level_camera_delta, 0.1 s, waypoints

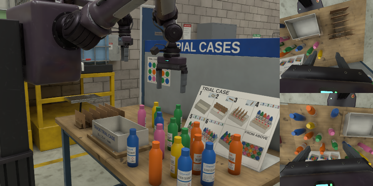R 121 163 954, 0 100 0, -68 0 74, 110. L -84 75 1371, 0 100 0, -30 0 95, 63. Base. Camera 1290, 0 19 98, 100 -1 0

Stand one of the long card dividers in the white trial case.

R500500500500500500500 L479526536500518500463 B500500500
